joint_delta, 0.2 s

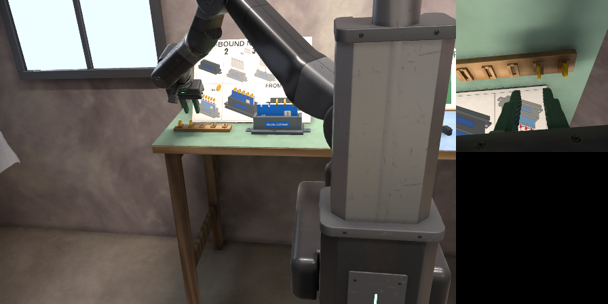R joints -54 64 58 -34 46 76, 599 508 79, 49 -1 -87, 1 100 0, 28. Torso joints 464. Base. Camera -708 87 551, 88 21 -42, 20 -98 -7

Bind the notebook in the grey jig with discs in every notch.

R499515489492497509496 B500500500
